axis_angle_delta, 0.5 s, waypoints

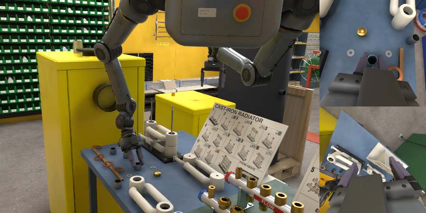R 535 6 347, 0 0 -100, 0 -100 0, 94. L 189 312 33, -50 -45 -74, -66 75 -1, 32. Base. Camera -940 15 608, 95 17 -26, 18 -98 3

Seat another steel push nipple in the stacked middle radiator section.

right position: 0.0 0.0 0.0
left position: 1.2 -0.8 5.0; rotation: 0.99 0.04 0.14 0.1; gripper: 0.0
base: 0.0 0.0 0.0
